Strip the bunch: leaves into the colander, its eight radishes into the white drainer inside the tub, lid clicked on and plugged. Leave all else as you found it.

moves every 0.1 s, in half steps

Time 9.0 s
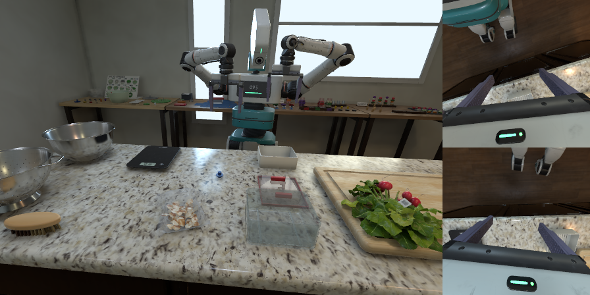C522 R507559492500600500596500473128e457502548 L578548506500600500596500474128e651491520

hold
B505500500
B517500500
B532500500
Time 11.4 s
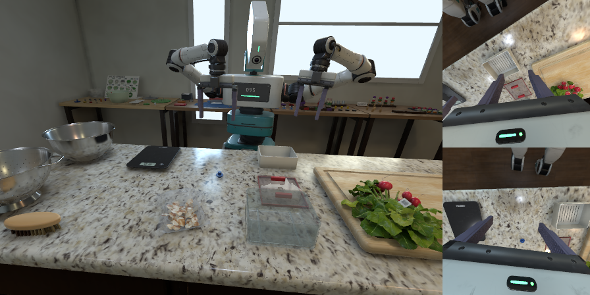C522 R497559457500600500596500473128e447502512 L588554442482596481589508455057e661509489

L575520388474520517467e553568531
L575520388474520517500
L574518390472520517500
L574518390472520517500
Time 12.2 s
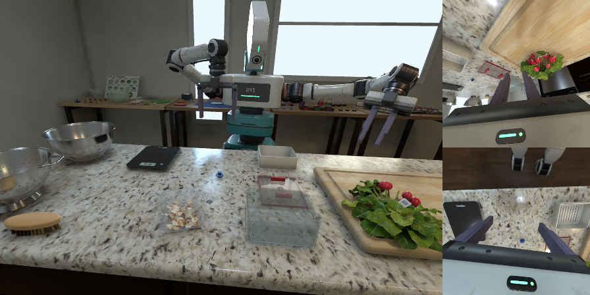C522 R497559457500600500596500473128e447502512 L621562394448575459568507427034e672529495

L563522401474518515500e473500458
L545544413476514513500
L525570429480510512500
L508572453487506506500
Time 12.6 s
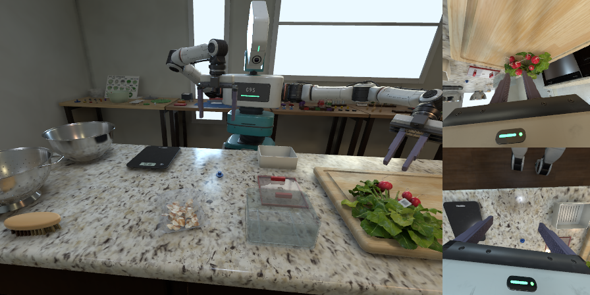C522 R497559457500600500596500473128e447502512 L630575378437563455559502420034e665532484

L495554475494502503500
L491528491
L494510497
hold
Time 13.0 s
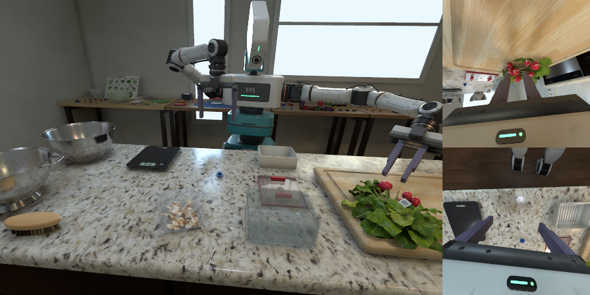C522 R497559457500600500596500473128e447502512 L629580376436562454559500419034e663535481

hold
L491508493498496500500
L481516488498492500500
L480520485500492500500
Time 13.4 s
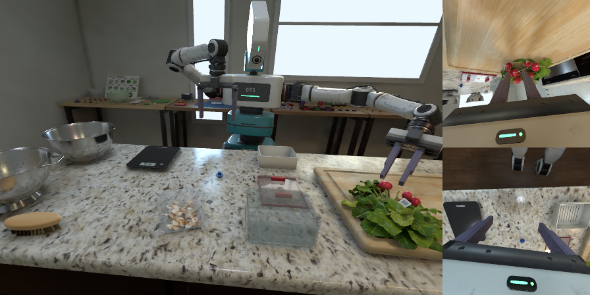C522 R497559457500600500596500473128e447502512 L626582374438561451562500422034e663536482

L480520485500494500495
L480520485
L484516486
L491508491
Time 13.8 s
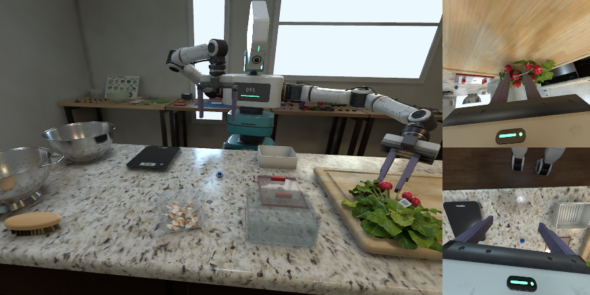C522 R497559457500600500596500473128e447502512 L623586371439562450563500423030e661537480

hold
L500500500500500500495
hold
L500500500500500500495
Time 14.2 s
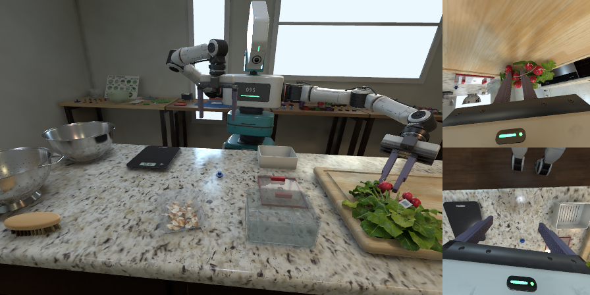C522 R497559457500600500596500473128e447502512 L622587371439561450563500423020e661537479

hold
L502500500500500500495
hold
L500500500500500500495
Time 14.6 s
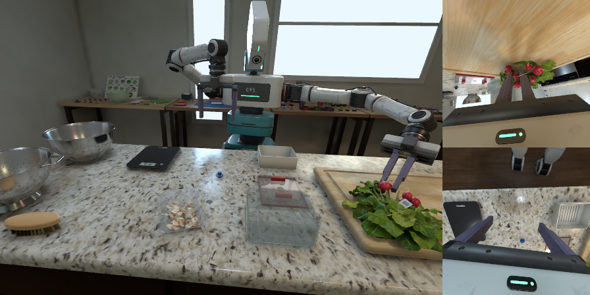C522 R497559457500600500596500473128e447502512 L623586371439561450563500423019e661537479

hold
R500500500500502500460 L500496500
R504498501501508496460 L497480496
R510494499501516490460 L493462493
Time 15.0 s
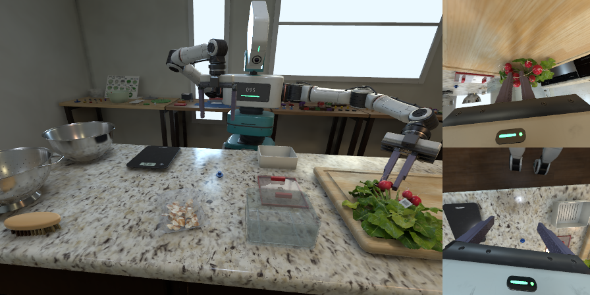C522 R498558457502600500595498469111e447502512 L622584370439562450563500423019e661537479

R518490500502530482460 L489444491
R524488499503542476462 L489434489
R528484500504550472500 L487430490
R531482498504552470500 L485430494502496502500
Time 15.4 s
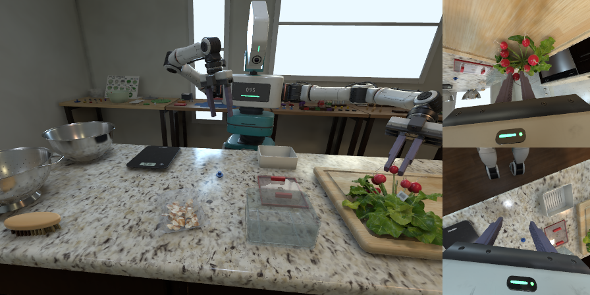C522 R503555457521598499578483439065e444504514 L619569368439562450564500423019e658532477

R529482496504552470500 L481430504510490503500
R529482496504552470500e472502527 L474430517517484506500
R529480498508552469500e477500525 L463432536529476510500e504454515
R531480498512550469500 L457434553540468515500e505450521
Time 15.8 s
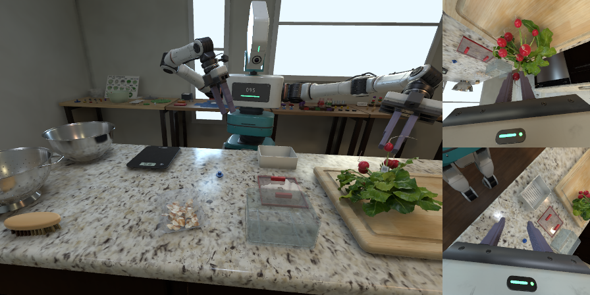C522 R510551456541591491542473413062e438505519 L613554373443567452574517435019e658524478

R528480500518548468500 L452438562544462516500
R528480500523544465500 L452442562546462516500
R529480498523544465500 L450446562546462516500
R529480498523544465500 L446452562547460514500
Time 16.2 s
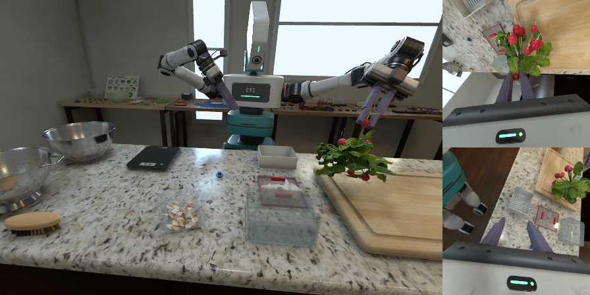C522 R516546455559579488503482402062e433507522 L602542387448576462585543470019e658514482

R527480497522542467500 L442460563545458512500
R523482497520538470500 L438470563543456511500e481456508
R517486496515528476500 L436480562541454509500
R512490500510518483500 L434486562541454507500
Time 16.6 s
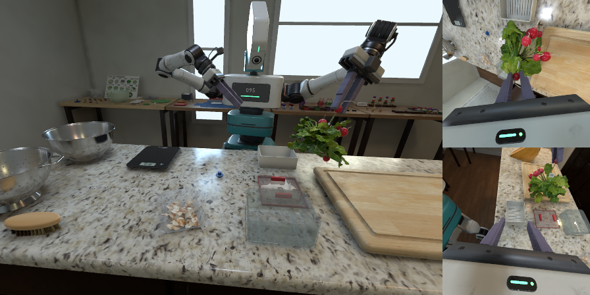C522 R521543454571568481476499403062e429510526 L588536401454584471584551515019e653505483

L430492562542454505500
R502498500500502498500 L428494561540452505500e464458499
L428492561538452505500
L430490562538450503500e459470493
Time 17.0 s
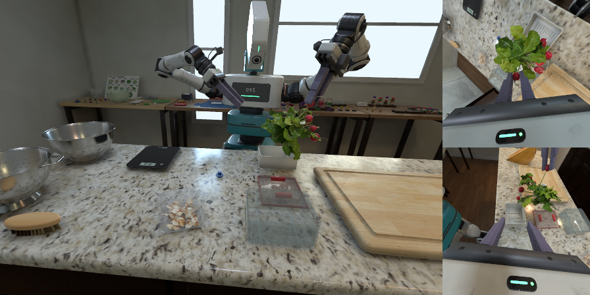C522 R521542455572567480473500404062e429510527 L572535415461590481569542559019e646496483

L432492562536448501500
L430494562534448498500
L430492562533448496500e443474491
L430490562533448496500e439476490
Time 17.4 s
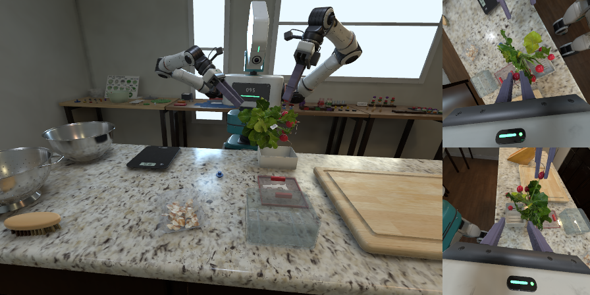C522 R521542455572567480473500404062e429511527 L556533429469595491540521589019e634489482

L434492558531450496500
R500500500 L439492555527454495500
R500500500 L452492542523464497500e459494489
L470494526514478500500e475504487
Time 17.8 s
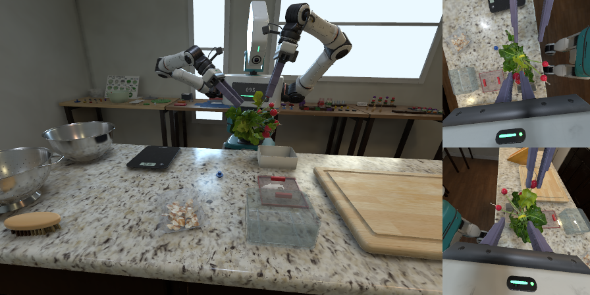C522 R521542455572567480473500404062e429510527 L544532439475597500511502599019e622485481

L487498510508488501500
hold
hold
hold
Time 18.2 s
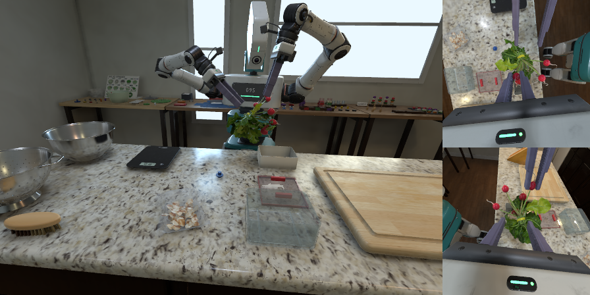C522 R521542454572567480473500404062e429511527 L543532440474597502507500600019e620486480

hold
hold
hold
hold
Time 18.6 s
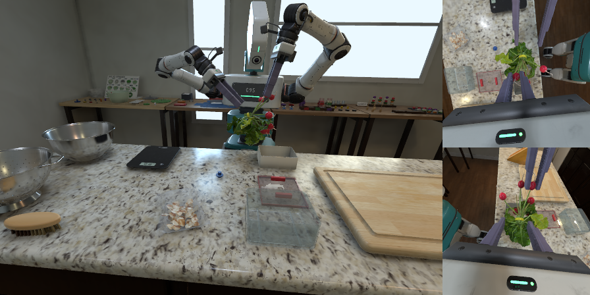C522 R521542454572567480473500404062e429511527 L543532440474597502508500600019e620486480

hold
hold
hold
hold
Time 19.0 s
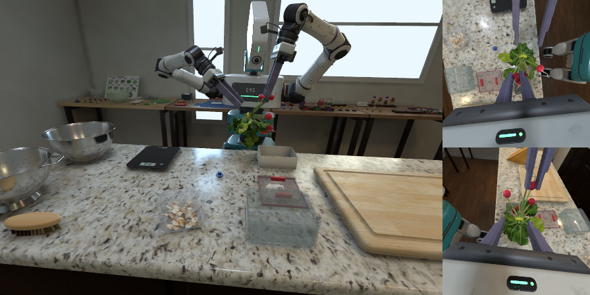C522 R521542454572567480473500404062e429511527 L543532440474597502508500600019e620486480

hold
hold
hold
hold
